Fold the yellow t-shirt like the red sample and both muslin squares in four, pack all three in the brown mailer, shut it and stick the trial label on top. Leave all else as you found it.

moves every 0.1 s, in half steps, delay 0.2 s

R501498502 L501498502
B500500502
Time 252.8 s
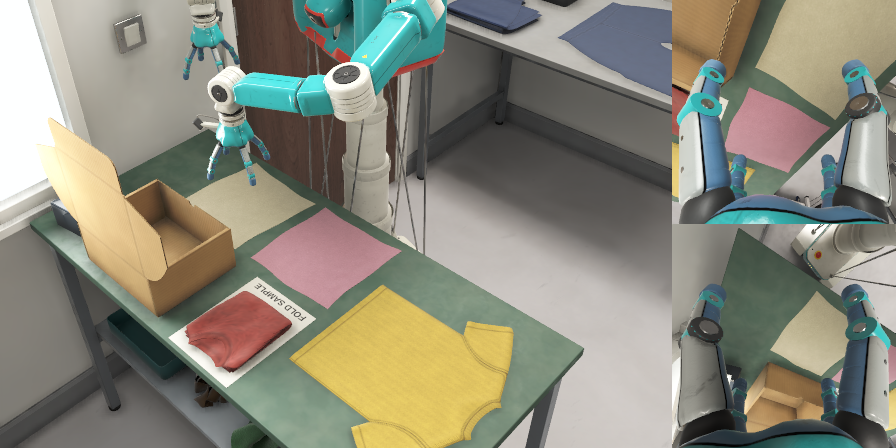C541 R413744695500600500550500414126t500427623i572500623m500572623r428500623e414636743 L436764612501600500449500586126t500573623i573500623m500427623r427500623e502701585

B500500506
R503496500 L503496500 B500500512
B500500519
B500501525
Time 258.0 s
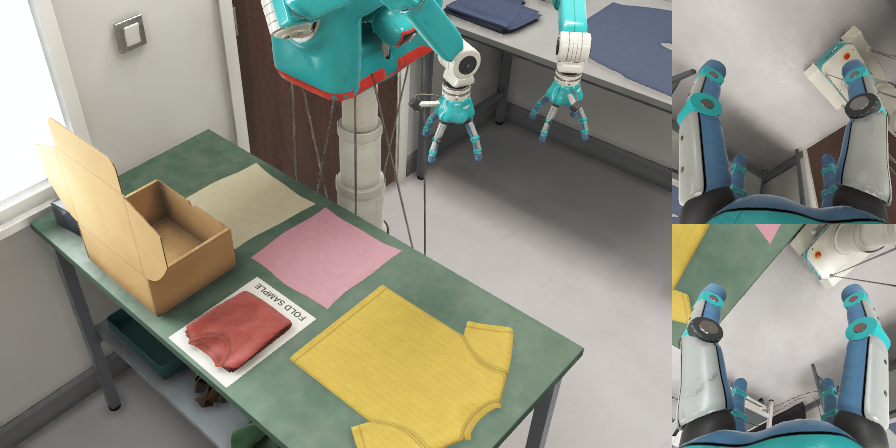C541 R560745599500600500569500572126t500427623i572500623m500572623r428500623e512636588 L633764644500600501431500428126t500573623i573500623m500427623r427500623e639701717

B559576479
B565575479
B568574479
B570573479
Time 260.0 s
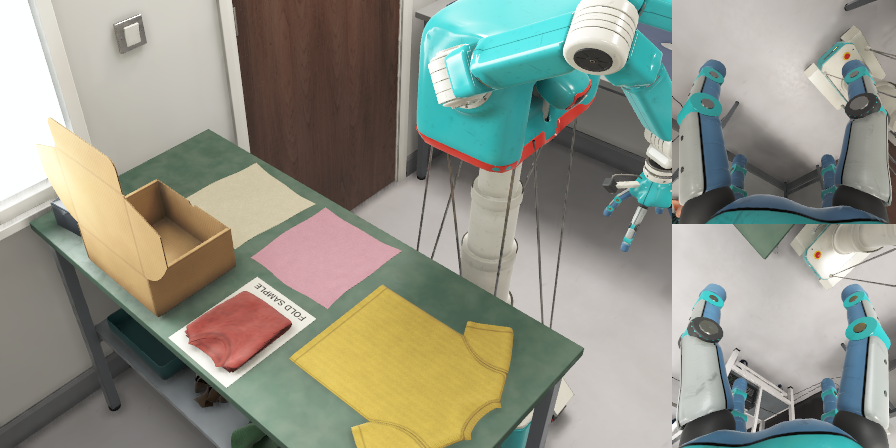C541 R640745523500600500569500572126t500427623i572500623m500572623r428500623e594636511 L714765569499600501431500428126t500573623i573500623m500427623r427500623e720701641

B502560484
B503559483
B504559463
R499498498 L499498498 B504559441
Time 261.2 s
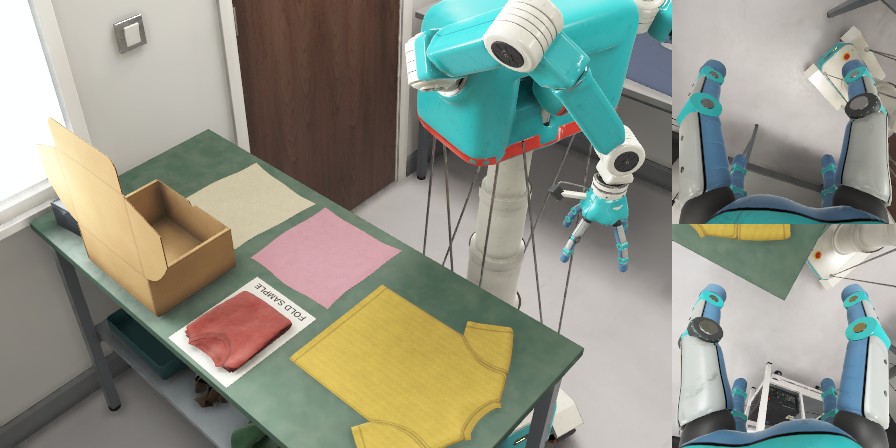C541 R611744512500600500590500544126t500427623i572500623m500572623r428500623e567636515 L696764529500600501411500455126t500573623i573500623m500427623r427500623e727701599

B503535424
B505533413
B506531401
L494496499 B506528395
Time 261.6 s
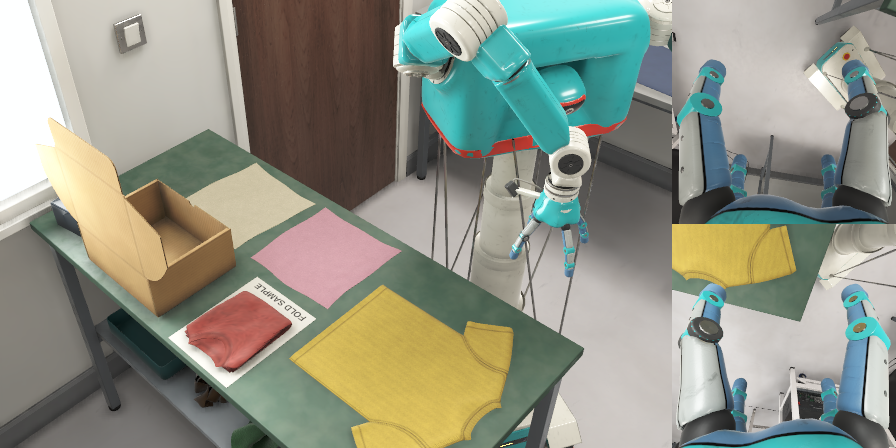C541 R591744511500600500597500524126t500427623i572500623m500572623r428500623e547636524 L678764510500600501403500475126t500573623i573500623m500427623r427500623e722701569

B506524399
R500498503 B507520405
B508517407
B509514405
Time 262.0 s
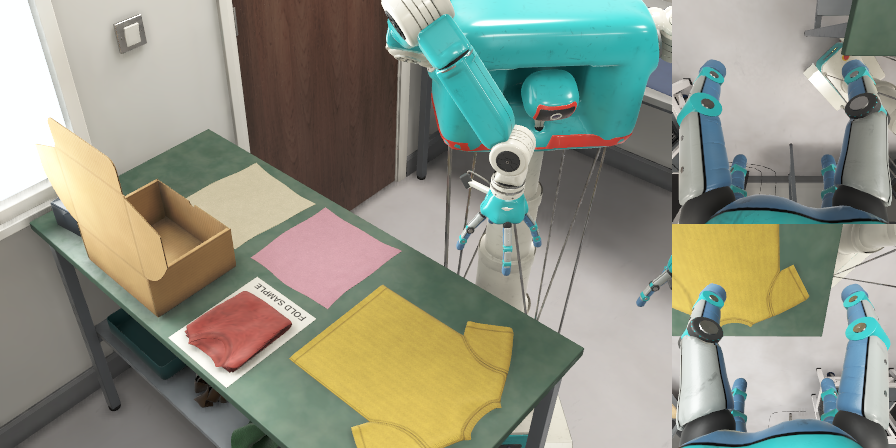C541 R567744515500600500600500498126t500427623i572500623m500572623r428500623e529636539 L650764492500600501400500502126t500573623i573500623m500427623r427500623e709701537

B509511407
B509508411
L501498502 B510504417
B511501421
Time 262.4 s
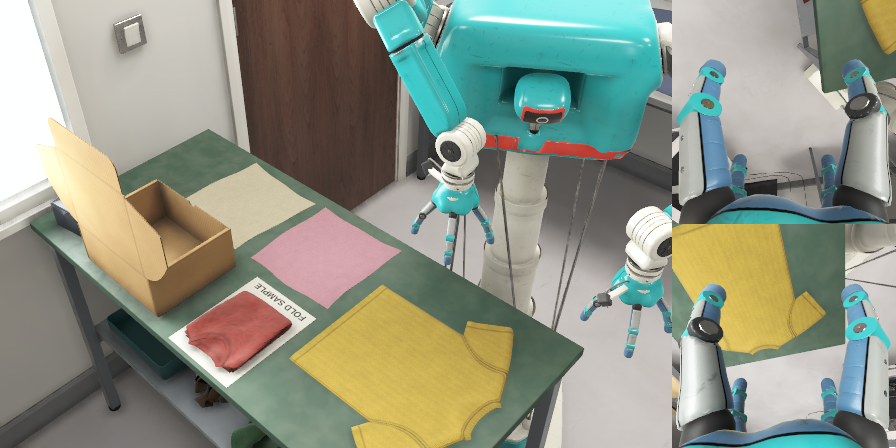C541 R546744524500600500596500473126t500427623i572500623m500572623r428500623e515636556 L621764480500600501404500527126t500573623i573500623m500427623r427500623e690701510

R499498498 B511499424
B510497429
B510495437
B509492445
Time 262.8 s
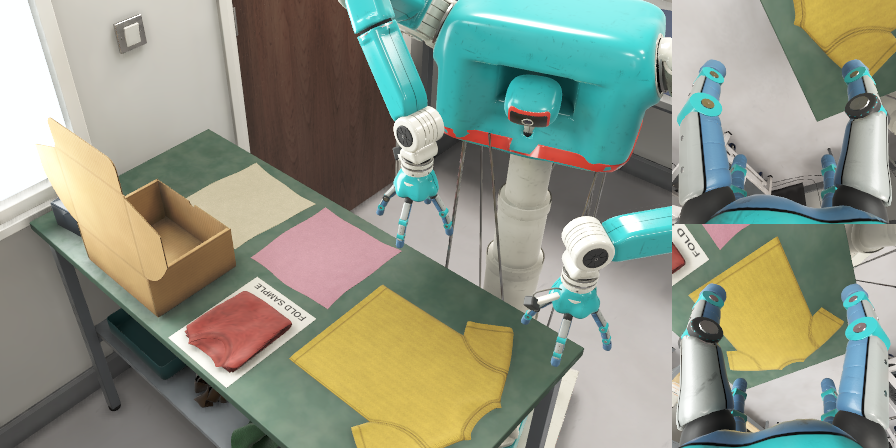C541 R529744534500600500588500452126t500427623i572500623m500572623r428500623e507636574 L592765475501600501412500548126t500573623i573500623m500427623r427500623e666701489

B508490453
B507488460
R500498500 B506486469
B505484475
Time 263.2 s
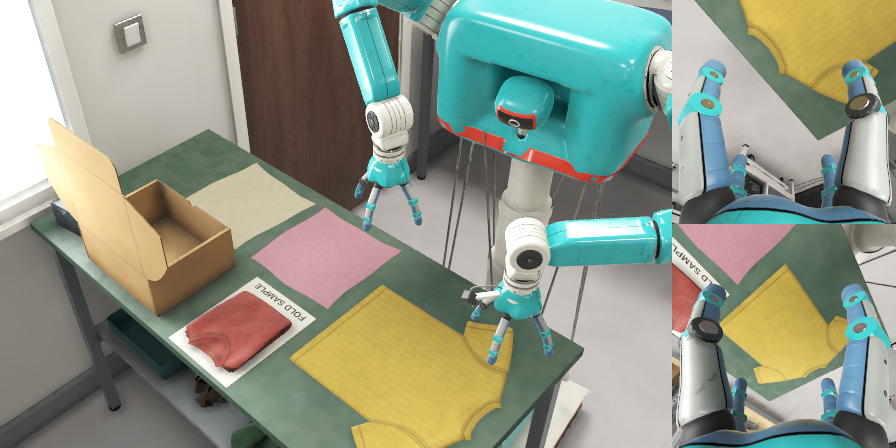C541 R518744545500600500578500437126t500427623i572500623m500572623r428500623e502636589 L569764476501600501422500563126t500573623i573500623m500427623r427500623e642701476

L506496501 B503483480
L504496502 B501482486
B501481487
B500481490
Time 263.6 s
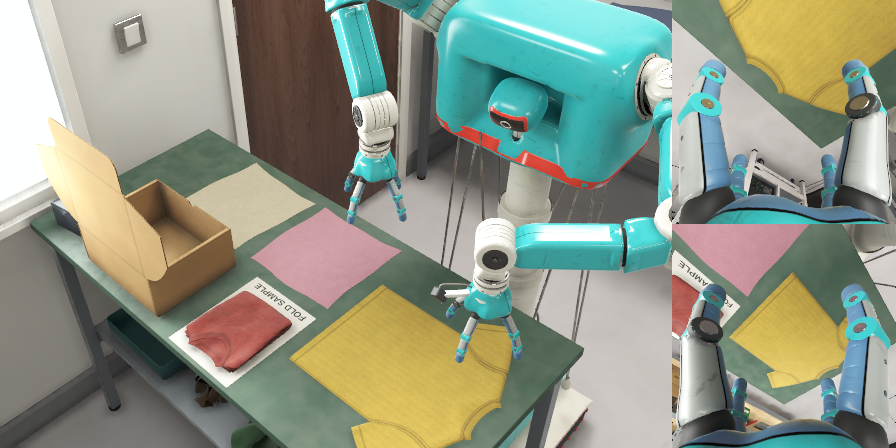C541 R512745549500600500572500431126t500427623i572500623m500572623r428500623e501636596 L558765476501600501427500569126t500573623i573500623m500427623r427500623e630701470

hold
hold
R503496500
hold
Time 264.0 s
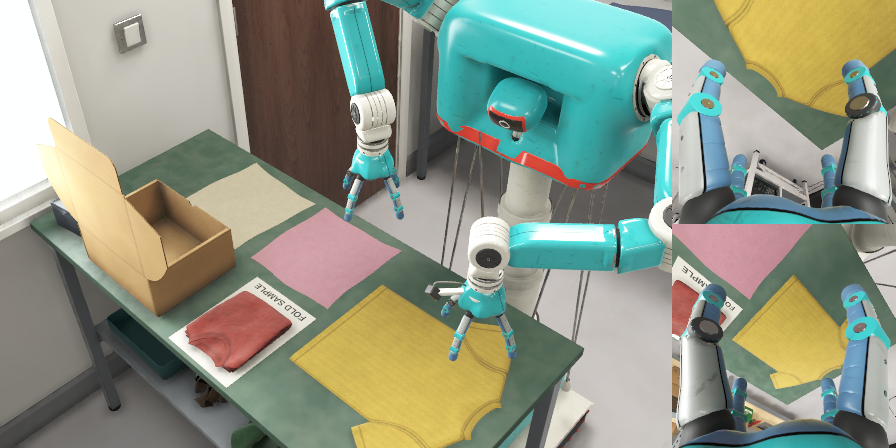C541 R512744551500600500571500430126t500427623i572500623m500572623r428500623e500636598 L556764477501600501429500570126t500573623i573500623m500427623r427500623e627701469

hold
B500500500
Li503500499r497500499
Li511500495r489500495
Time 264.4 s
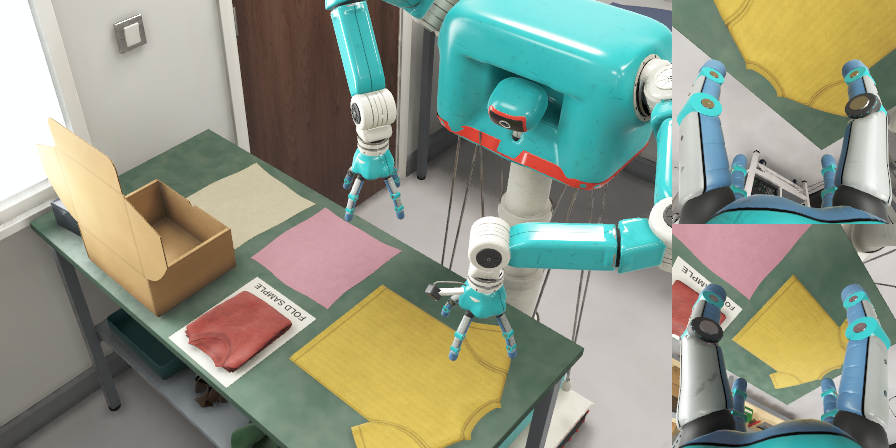C541 R512744551500600500571500430126t500427623i572500623m500572623r428500623e501636598 L556764477501600501429500570126t500573623i573500623m500427623r427500623e627701469

Li515500492r485500492
Li518500488r482500488
Li514500490r486500490
hold
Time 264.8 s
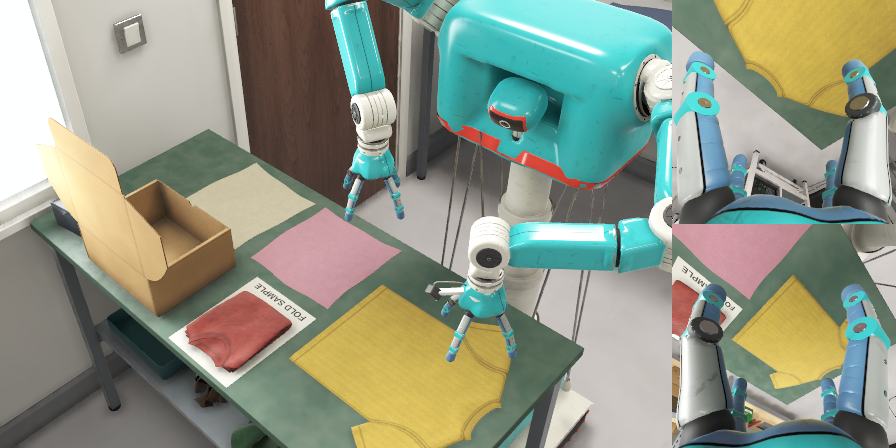C541 R512744551500600500571500430126t500427623i572500623m500572623r428500623e501636598 L556764477501600501429500570126t500573623i584500618m500427623r416500618e627701469

Li505500495r494500495
Li502500498
Lr499500499
Ri504500498r496500498
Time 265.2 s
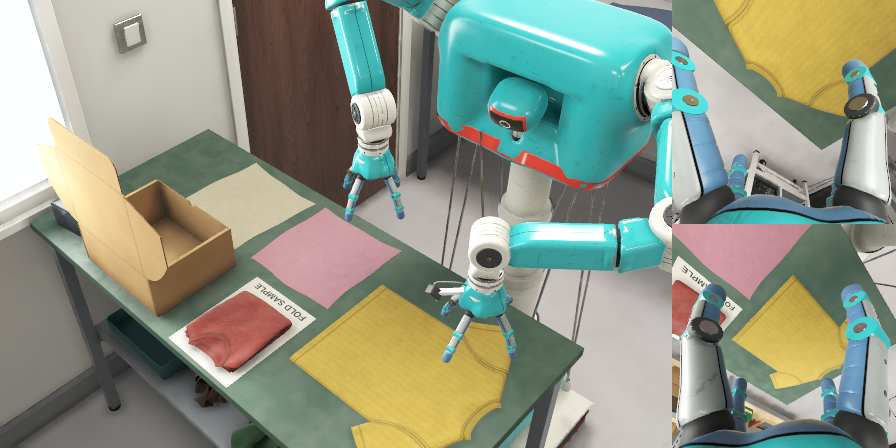C541 R512744551500600500571500430126t500427623i572500623m500572623r428500623e501636598 L556764477501600501429500570126t500573623i595500610m500427623r405500609e627701469

Ri511500494r489500494
Ri517500490r483500490
Ri516500491r484500491
Ri512500492r488500492
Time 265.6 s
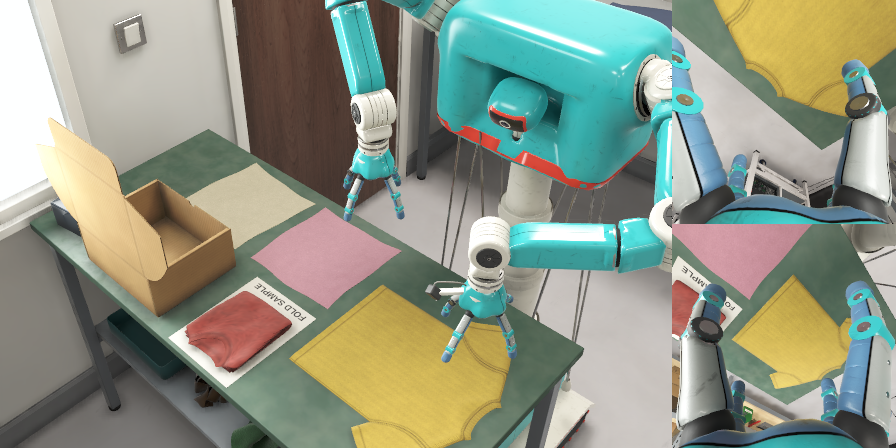C541 R512744551500600500571500430126t500427623i578500620m500572623r422500620e501636598 L556764477501600501429500570126t500573623i596500608m500427623r404500609e627701469

Ri508500494r492500494
Ri505500496r495500496
Ri502500498r498500498
Rt500503500i505500496m500497500r495500496 Lt500497500m500503500
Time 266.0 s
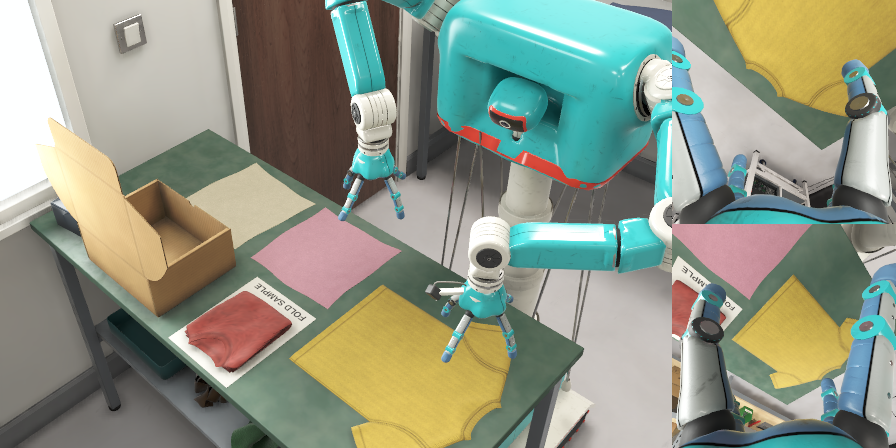C541 R512744551500600500571500430126t500427623i591500613m500572623r409500613e501636598 L556764477501600501429500570126t500573623i596500608m500427623r404500609e627701469

R501498502500496500500t500512500m500489500 L503496505500496500500t500488500m500512500
R502500503500490500500t500512500m500488500 L505496511500490500500t500488500m500512500
R504502502500488500500t500511500m500489500 L508496514500488500500t500489500m500511500
R504502502500486500500t500507499m500490499 L509496516500486500500t500493500m500511500
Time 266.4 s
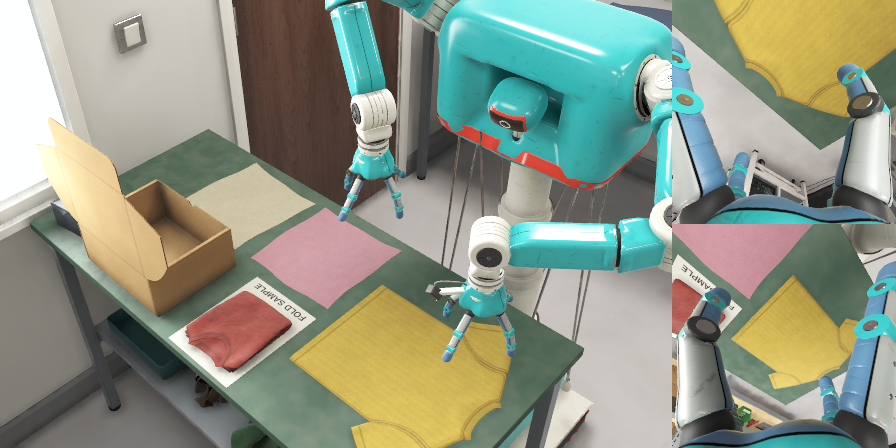C541 R512744551500600500573500431118t500435624i594500610m500566624r406500610e500636598 L557764478501600501427500568117t500565624i596500608m500434624r404500609e627701469

R504504502500484500500t500506500m500489500 L510496517500484500500t500494500m500511500
R504504502500482500500t500505500m500489500 L510496517500482500500t500495500m500511500
R504504502500480500500t500505500m500488500 L509494520500480500500t500495500m500511500
R504504502500480500500t500507500m500489500 L511494522500478500500t500494500m500511500
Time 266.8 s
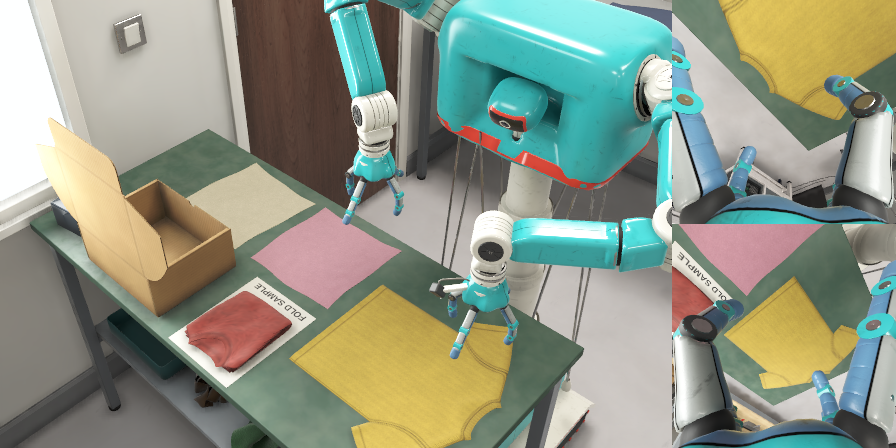C541 R512746551500600500580500440095t500445623i596500609m500553623r404500609e500637597 L558764481501600501420500560094t500555624i596500608m500448624r404500609e628701468

R504504502500478500500t500508500m500488500 L512496524500478500500t500492500m500511500
R504506502498476501500t500508500m500488500 L513496525500478500500t500492500m500512500
R504506502498474501500t500508500m500488500 L514494527500476500500t500492500m500512500
R505506504500474500500t500507500m500488500 L514494527500474500500t500493500m500513500
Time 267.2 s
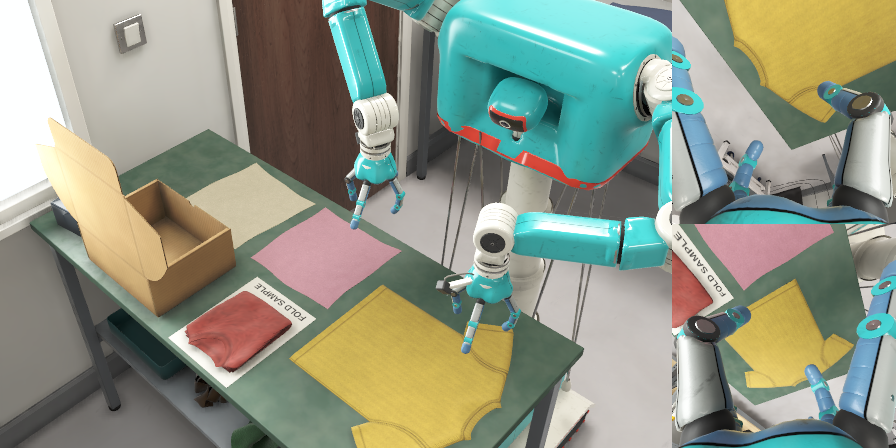C541 R513747551500600500589500454074t500453623i596500609m500540623r404500609e499639597 L560764485501600501411500546075t500548624i596500608m500460624r404500609e630702468

R507506503500474500500t500511500m500489500 L514494527500472500500t500489500m500512500
R506508501500472500500t500512500m500494500 L515494528500472500500t500488500m500506500
R504508502500470500500t500512500m500495500 L516494530500470500500t500487499m500504499
R504508502500470500500t500507500 L515496531500470500500t500493499m500505498
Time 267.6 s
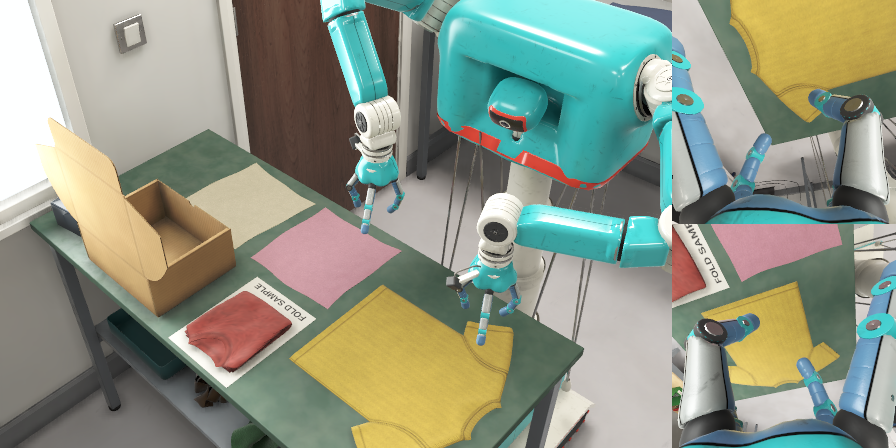C541 R514749551500600500596500473051t500463623i596500609m500527624r404500609e497641597 L563763491501600501404500527050t500537624i596500608m500473624r404500609e631703468

R507506503500470500500t500508497i499500500m500486495r501500500 L515494531500470500500t500488496i497500502m500520492r503500502
R507508503500470500500t500503500i501500499m500499500r499500499 L515494531500470500500t500495500i501500500m500501500r500500499
R505508504500470500500t500506498i501500499m500493497r499500499 L515494531501470502500t500490497i498500502m500512495r502500501
R504508502500470500500t500512496i499500500m500486493r501500500 L516494533501470502500t500501502i502500499m500491504r498500498
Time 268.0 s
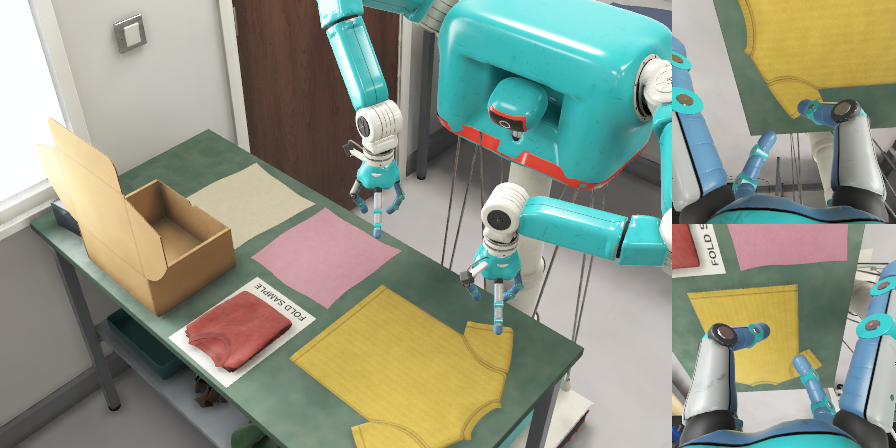C541 R515751551500600500600500496032t500474622i594500610m500519622r406500610e496643596 L566762498501600500400501504027t500524622i595500609m500484620r405500610e632705468

R504508502500470500500t500501501i503500497m500505501r497500497 L516494533500470500500r500500501
R507508503500470500500m500508503 L515494531500470500500
R507506503500472500500i502500498r498500498 L515494528500470500500m500495501r499500500
R504506502500472500500i502500498r498500498 L516496530500472500500
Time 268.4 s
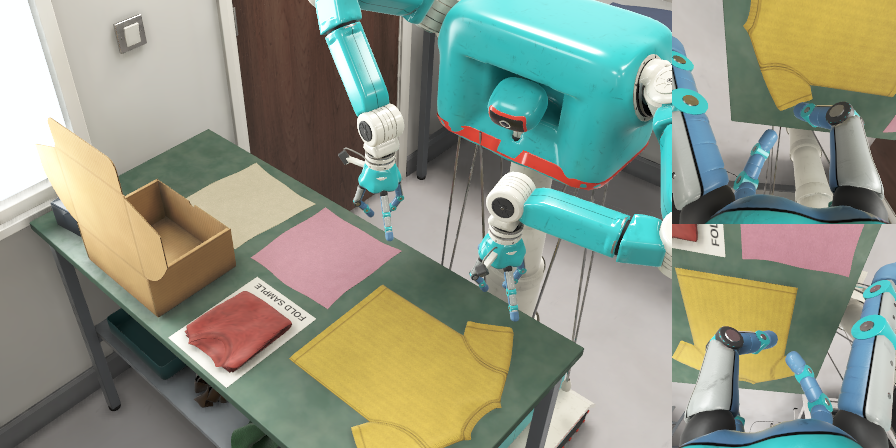C541 R515754552500600500598500519020t500481621i592500612m500514620r408500612e495646596 L569761504500600500402500481030t500523623i596500608m500479623r404500609e632707469

R504508502498472501500i502500498r498500498 L515496528500472500500
R504508502498472501500i504500496r496500496 L512494528500472500500
R504506502500474500500 L512494528500474500500
R504504502500476500500 L514496527500476500500
